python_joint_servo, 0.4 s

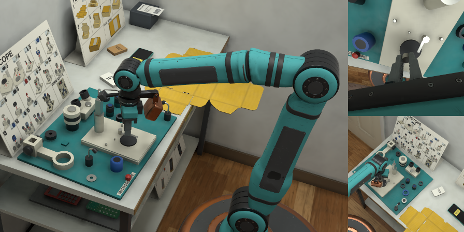R joints 5 -11 120 0 71 155, 522 -38 89, 0 -1 -100, 35 -94 1, 14. Camera 249 1182 1158, 8 -78 -62, -98 -18 10
arm.servo_j([0.080, -0.195, 2.102, -0.007, 1.234, 2.710])
arm.gripper.move(0.014)

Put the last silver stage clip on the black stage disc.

arm.servo_j([0.077, -0.112, 2.070, 0.001, 1.184, 2.720])
arm.gripper.move(0.000)
